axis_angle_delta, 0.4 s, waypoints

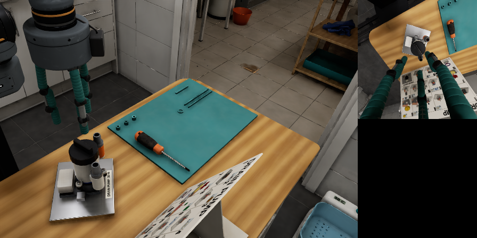R 439 160 262, 2 1 -100, -35 94 0, 60. Base. Camera 878 -61 672, -47 59 -65, 74 67 8

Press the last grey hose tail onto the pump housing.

position: -4.2 -0.1 3.3; rotation: -0.22 0.98 0.01 0.8
